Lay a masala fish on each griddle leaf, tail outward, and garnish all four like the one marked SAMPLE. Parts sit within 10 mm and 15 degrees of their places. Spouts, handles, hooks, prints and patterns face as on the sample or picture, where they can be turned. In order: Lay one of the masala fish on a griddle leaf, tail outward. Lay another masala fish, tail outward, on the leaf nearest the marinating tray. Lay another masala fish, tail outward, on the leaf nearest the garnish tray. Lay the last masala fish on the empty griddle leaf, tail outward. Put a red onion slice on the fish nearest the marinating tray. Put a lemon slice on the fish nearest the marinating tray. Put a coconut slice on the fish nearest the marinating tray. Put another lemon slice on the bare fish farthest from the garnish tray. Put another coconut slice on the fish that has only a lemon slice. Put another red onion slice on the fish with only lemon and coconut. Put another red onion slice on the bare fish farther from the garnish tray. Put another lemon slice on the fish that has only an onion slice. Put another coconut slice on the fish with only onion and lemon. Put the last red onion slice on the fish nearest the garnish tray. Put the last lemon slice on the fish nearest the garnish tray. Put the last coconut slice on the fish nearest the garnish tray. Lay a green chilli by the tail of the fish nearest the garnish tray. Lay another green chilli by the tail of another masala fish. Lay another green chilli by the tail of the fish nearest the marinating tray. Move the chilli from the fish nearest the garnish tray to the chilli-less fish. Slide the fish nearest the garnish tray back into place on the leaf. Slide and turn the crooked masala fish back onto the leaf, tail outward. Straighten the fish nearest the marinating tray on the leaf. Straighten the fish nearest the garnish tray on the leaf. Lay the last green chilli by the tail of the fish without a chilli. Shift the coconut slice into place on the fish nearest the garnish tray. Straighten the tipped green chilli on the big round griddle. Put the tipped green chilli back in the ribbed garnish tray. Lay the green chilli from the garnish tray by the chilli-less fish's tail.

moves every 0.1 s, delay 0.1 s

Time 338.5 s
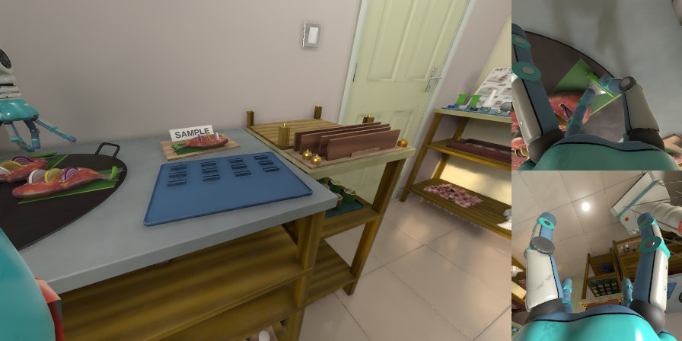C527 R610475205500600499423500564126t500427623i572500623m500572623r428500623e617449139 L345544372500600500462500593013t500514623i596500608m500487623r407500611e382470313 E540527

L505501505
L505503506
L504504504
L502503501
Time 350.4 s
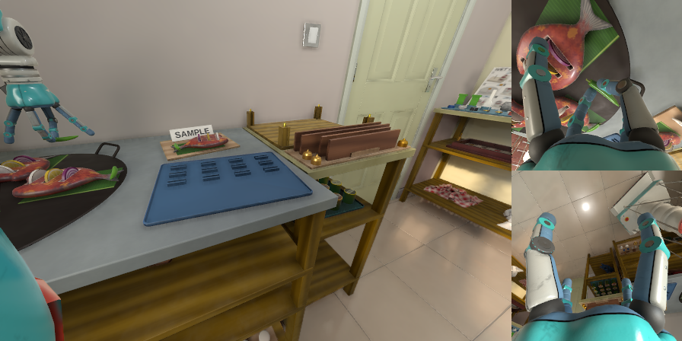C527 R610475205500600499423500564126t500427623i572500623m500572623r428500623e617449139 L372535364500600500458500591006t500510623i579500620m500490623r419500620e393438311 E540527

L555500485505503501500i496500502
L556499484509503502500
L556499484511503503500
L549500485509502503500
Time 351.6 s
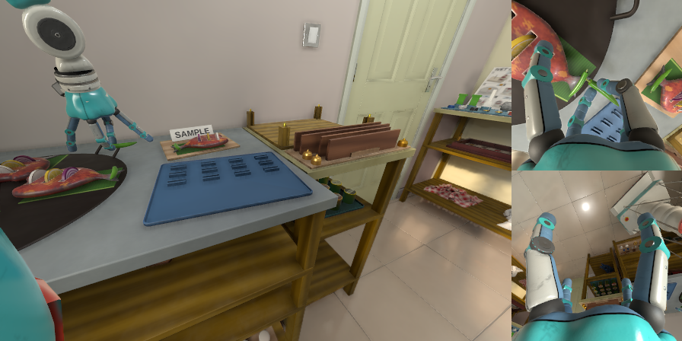C527 R610475205500600499423500564126t500427623i572500623m500572623r428500623e617449139 L417535352493597524466475591006t500510623i575500622m500490623r418500620e419417309 E540527

L520499495504500501500e498500499
L520499494504500502500e487504499
L520499494504501502500e477508499
L520499495505501501500e473512501
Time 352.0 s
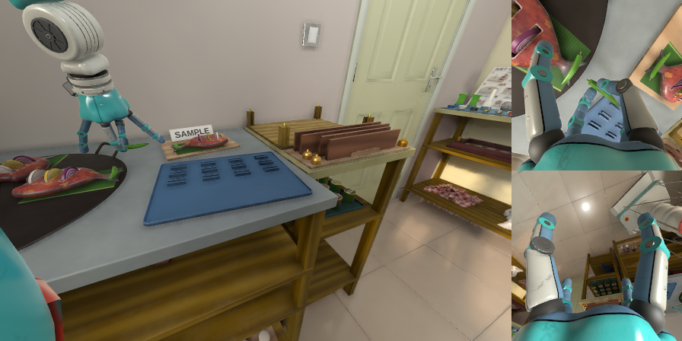C527 R610475205500600499423500564126t500427623i572500623m500572623r428500623e617449139 L426535350491595529468470590006t500510623i575500622m500490623r418500619e416417308 E540527

L527499493506501502500e473519505
L536499490507501503500e481525513
L538501489508501503500e494527520
L530506491508501503500e504527523
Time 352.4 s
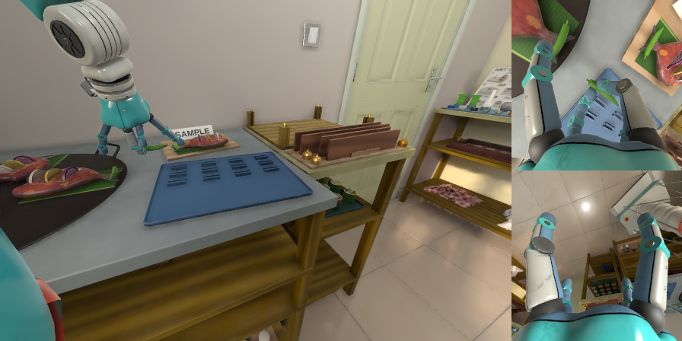C527 R610475205500600499423500564126t500427623i572500623m500572623r428500623e617449139 L440535346488592538471460587006t500510623i575500622m500490623r418500619e406425311 E540527

L523510494508501502500
L518512495506502501500
L511514496e519512514
L503512498e505514509
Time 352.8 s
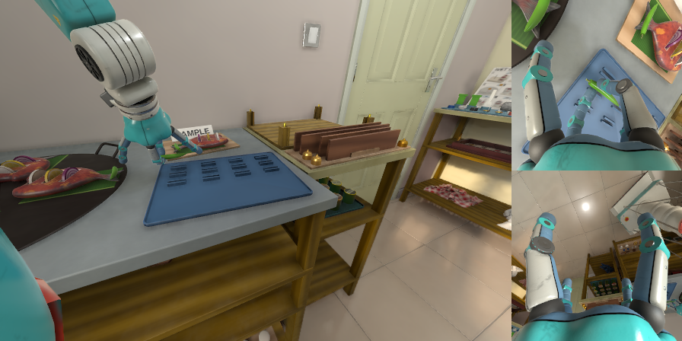C527 R610475205500600499423500564126t500427623i572500623m500572623r428500623e617449139 L449540344486587548474450583006t500510623i575500622m500490623r418500619e414433320 E540527

L499506500500500500500e500508504
hold
L500498499
hold
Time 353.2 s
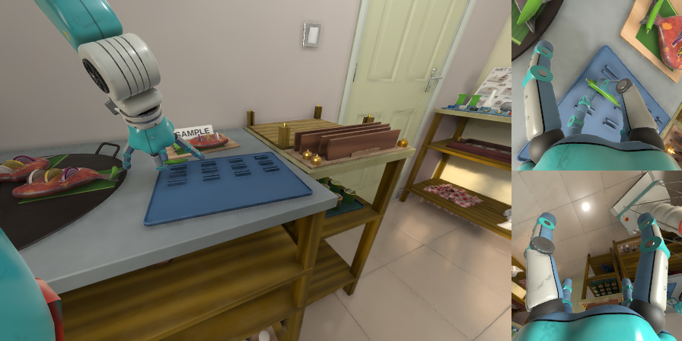C527 R610475205500600499423500564126t500427623i572500623m500572623r428500623e617449139 L449542344486587548475450583006t500510623i575500622m500490623r417500619e415436323 E540527

L498499499
L498501498502499501500
L498502496503499501500
L498503496503499501500
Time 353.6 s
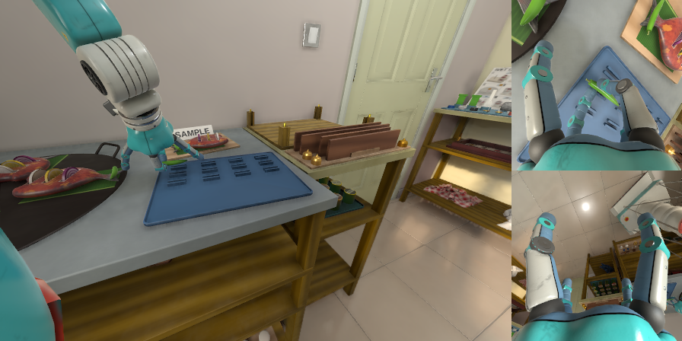C527 R610475205500600499423500564126t500427623i572500623m500572623r428500623e617449139 L448543343485586549474449582006t500510623i575500622m500490623r417500619e416437323 E540527

L498503496
L498503496502499501500
L499503497504499501500
L500504498505499501500e511509506
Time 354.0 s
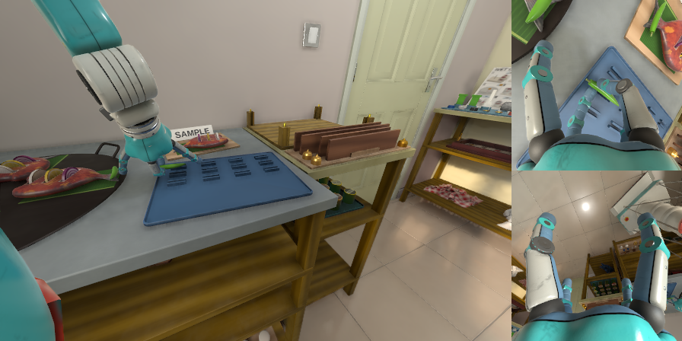C527 R610475205500600499423500564126t500427623i572500623m500572623r428500623e617449139 L448545342483584552474445579006t500510623i575500622m500490623r417500619e419438325 E540527

L501505499504500501500e509509506
L500505499e509505504
L500504500e509502503
L500503500e507500502
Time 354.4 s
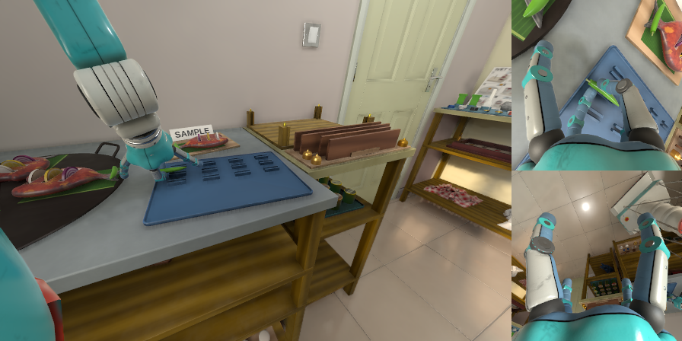C527 R610475205500600499423500564126t500427623i572500623m500572623r428500623e617449139 L448547342482581556474441577006t500510623i575500622m500490623r417500619e423441327 E540527

L500502500e507500501
L499501500e505499501
Le505500500
hold
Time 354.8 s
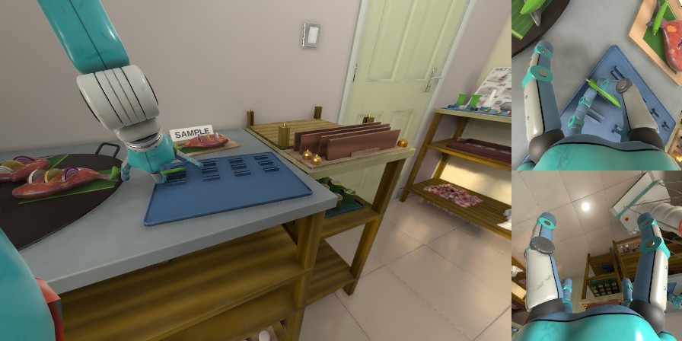C527 R610475205500600499423500564126t500427623i572500623m500572623r428500623e617449139 L448548342482581556474441577006t500510623i575500622m500491623r417500619e427441327 E540527

L500500499
L500499500
hold
L500499499
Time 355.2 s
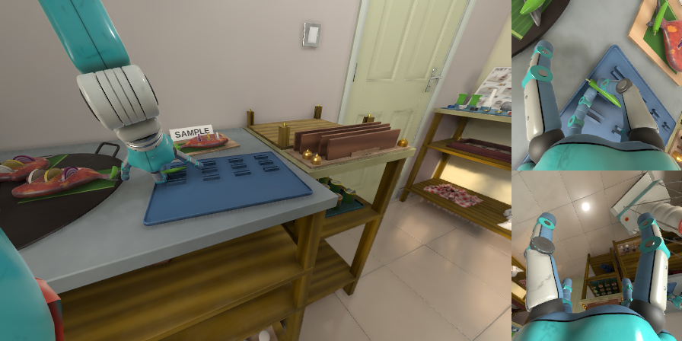C527 R610475205500600499423500564126t500427623i572500623m500572623r428500623e617449139 L448548342482581556474441577006t500510623i575500622m500491623r417500619e427441327 E540527

hold
hold
hold
Lt500493496m500508495r499500499
L499500500t500498499m500503499
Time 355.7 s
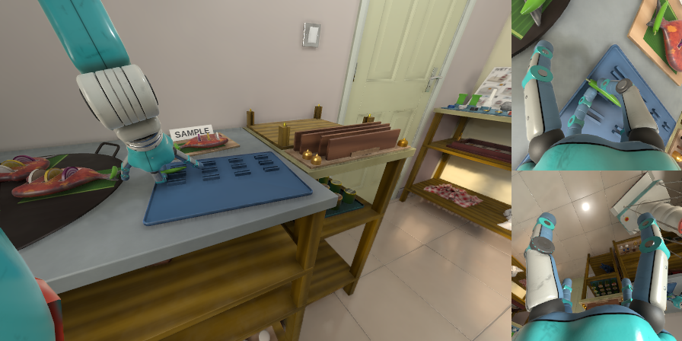C527 R610475205500600499423500564126t500427623i572500623m500572623r428500623e617449139 L448548342482581556474441577006t500510623i575500622m500491623r417500619e427441327 E540527

Lt500501500m500499500r499500500
Lt500502500m500498500
L500498499t500503500m500496500e495502500
L500496499t500503500e493502500
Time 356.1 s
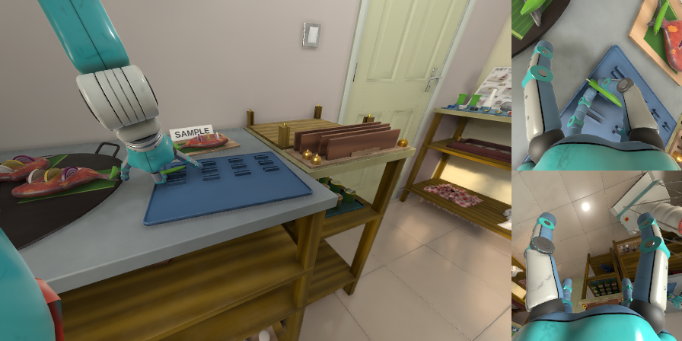C527 R610475205500600499423500564126t500427623i572500623m500572623r428500623e617449139 L448548342482581556474441577010t500513624i575500622m500489623r418500619e426441327 E540527

L500495497i501500499m500496500e493501499
L501493496499500500500t500501500i511500494r493500495e491499498
L500491497494500499500i514500492r491500494
L499490499489500496500i514500492
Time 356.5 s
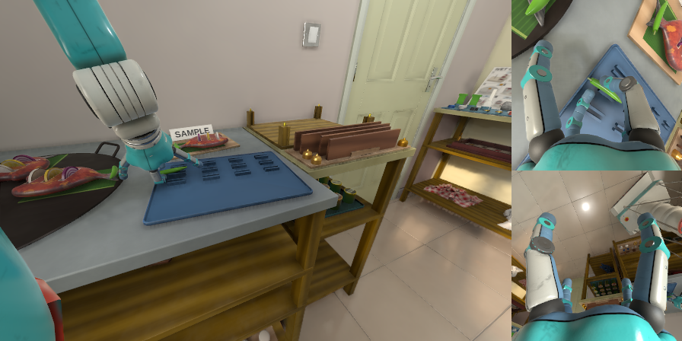C527 R610475205500600499423500564126t500427623i572500623m500572623r428500623e617449139 L448546341482582554474443578016t500515624i580500620m500486623r414500617e420440326 E540527

L497492502483500494500i512500491r492500494
L497493504478500493500i509500493r494500495
L497494506475500492500
L497495508473500491500
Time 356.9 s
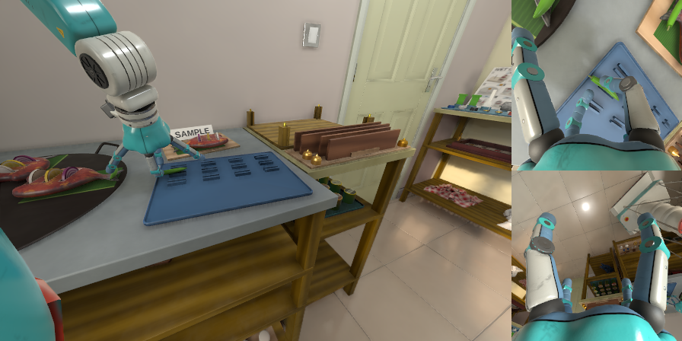C527 R610475205500600499423500564126t500427623i572500623m500572623r428500623e617449139 L448544341489594533470465589017t500515624i593500611m500485623r406500611e407438320 E540527

L497497508472500491500
L497498507472501491500r499500499
L498499506475501491500
L499500505479501492500
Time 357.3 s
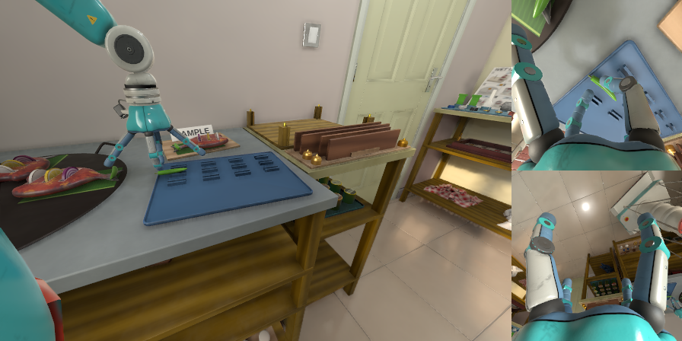C527 R610475205500600499423500564126t500427623i572500623m500572623r428500623e617449139 L447543344502600493468507594017t500515624i596500609m500485623r404500609e401440318 E540527

L499501504482501494500e521504512
L499502503483500494500e527504514
L501503501485500495500e530503513
L501503500490501496500e531500511
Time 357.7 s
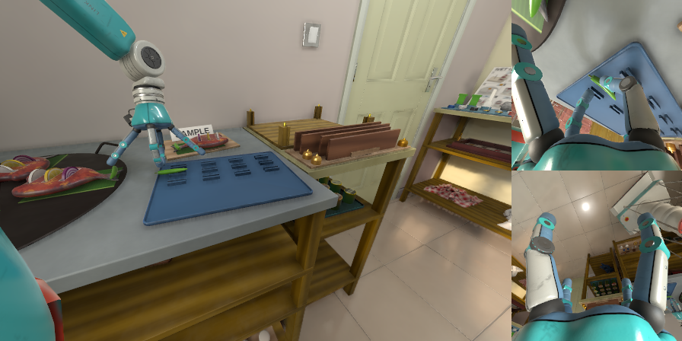C527 R610475205500600499423500564126t500427623i572500623m500572623r428500623e617449139 L446543346512593464470538588017t500515624i596500609m500485623r405500610e409443323 E540527

L500500501495500497500e522498506
hold
L500499499500500500500
L500499499
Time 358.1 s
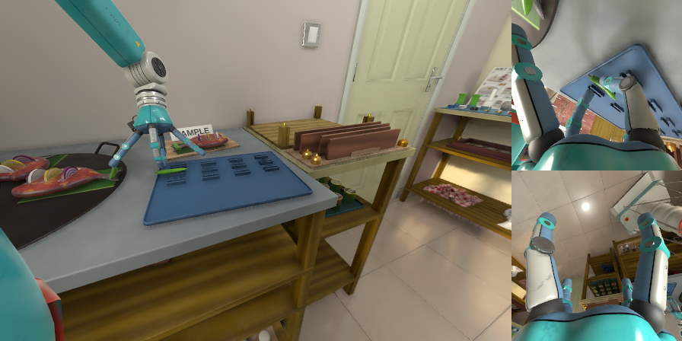C527 R610475205500600499423500564126t500427623i572500623m500572623r428500623e617449139 L446544346515588455472547584017t500515624i596500609m500485623r405500610e419442326 E540527

Lt500498500m500501500
L501501498t500496498m500505498r499500499e505499501
L502505497t500493497i497500503m500510496r501500501e513499503
L502507497t500499500i501500499m500501500r498500498e516499503
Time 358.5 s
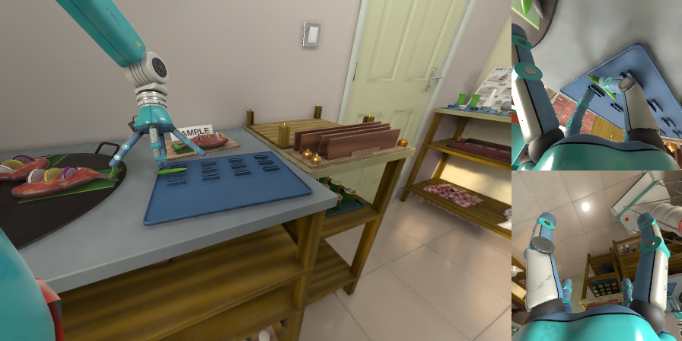C527 R610475205500600499423500564126t500427623i572500623m500572623r428500623e617449139 L447545346515588455472547584014t500513623i596500609m500486623r405500610e420442326 E540527

L501506497t500502501i501500499r498500498e515498502
L500504497e512499502
L500502497i502500498e509499501
Le506500501
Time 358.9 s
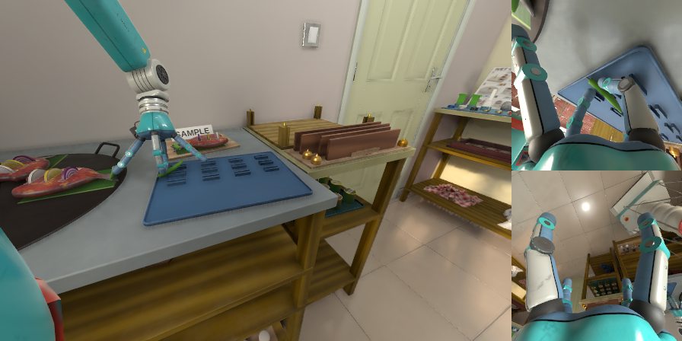C527 R610475205500600499423500564126t500427623i572500623m500572623r428500623e617449139 L447548344515588455472547584011t500513623i595500610m500488623r405500610e426442327 E540527

L500499500
hold
hold
Lt500501500m500499500
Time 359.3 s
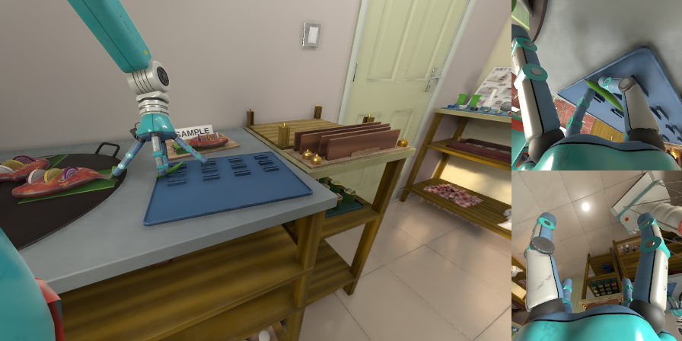C527 R610475205500600499423500564126t500427623i572500623m500572623r428500623e617449139 L447548344515588455472547584013t500513623i595500610m500487623r405500610e427442328 E540527

L500498499t500503500m500497500
L500498498e495500499
Le493501499
hold
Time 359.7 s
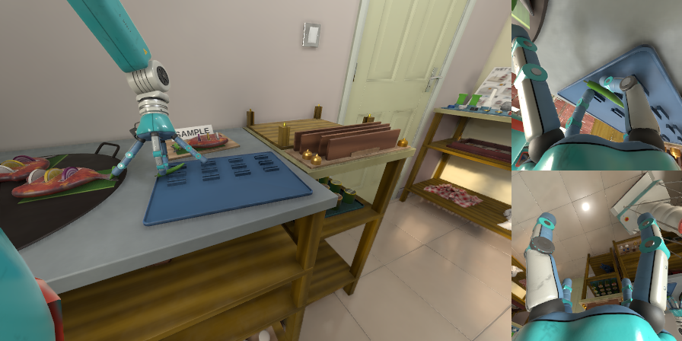C527 R610475205500600499423500564126t500427623i572500623m500572623r428500623e617449139 L447548344515588455472547584017t500515623i595500610m500485623r405500610e427441327 E540527

L500498499
hold
hold
hold
L498500498500493500500e488502499
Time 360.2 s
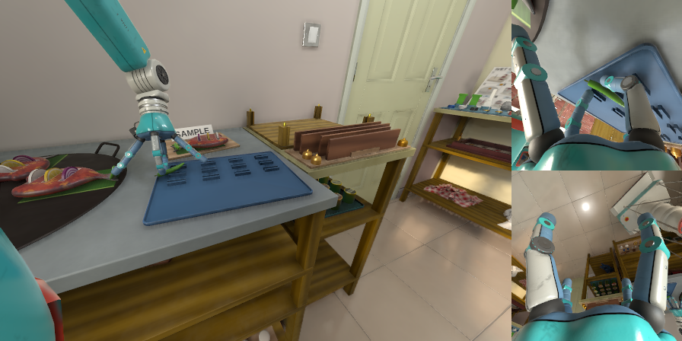C527 R610475205500600499423500564126t500427623i572500623m500572623r428500623e617449139 L447548344515588455472547584019t500516623i595500610m500484623r405500610e426441327 E540527

L498500498500487500500e480502497
R499499499 L498499498500485500500
L499499498500486500500
L500499498500489500500
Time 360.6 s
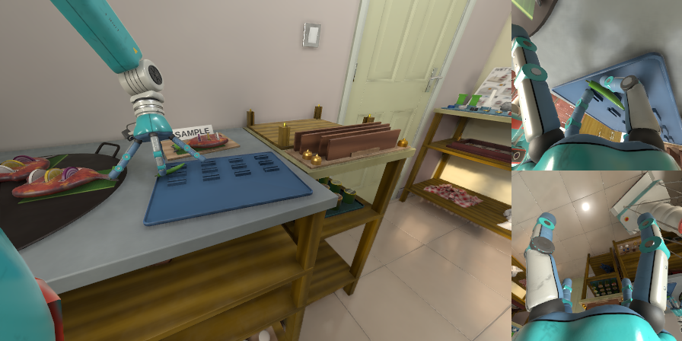C527 R610475205500600499423500564126t500427623i572500623m500572623r428500623e617449139 L447548343523588459457547577018t500516623i595500610m500484623r405500610e419441326 E540527

L499499499500493500500
L499499499500497499500
L500499500500499499500
L500499500t500500501
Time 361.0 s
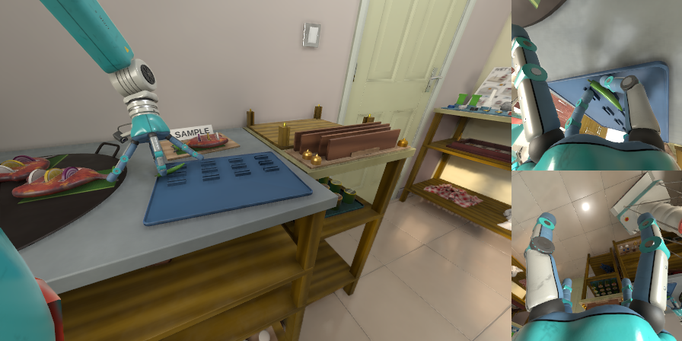C527 R610475205500600499423500564126t500427623i572500623m500572623r428500623e617449139 L447548343527588461451547573018t500515623i595500610m500484623r405500610e417441325 E540527

hold
Lt500497501i502500498m500504500
Lt500495500m500505500
Lt500495500
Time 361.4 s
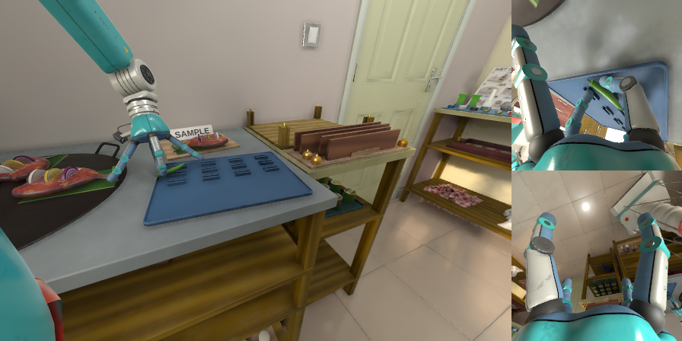C527 R610475205500600499423500564126t500427623i572500623m500572623r428500623e617449139 L447548343527588461450547573015t500514623i595500610m500485623r405500610e417441325 E540527

Lt500494500m500505500
Lt500498499m500503499
Lt500495497i501500499m500508496r499500499
Lt500493494i498500502m500513492r502500502
